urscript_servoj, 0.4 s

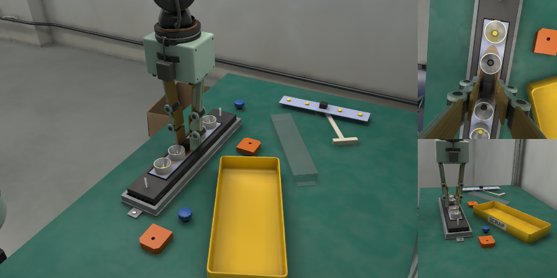R joints 55 41 128 1 12 -55, 369 -487 68, 0 0 -100, -2 -100 0, 30. Torso joints 166. Camera -242 -914 578, 70 42 -57, 49 -87 -4
servoj([0.9642, 0.7092, 2.2329, 0.0165, 0.2017, -0.9650])
rq_move(211)
set_torso([0.166])

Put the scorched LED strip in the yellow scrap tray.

servoj([0.9639, 0.7102, 2.2345, 0.0117, 0.1975, -0.9606])
rq_move(240)
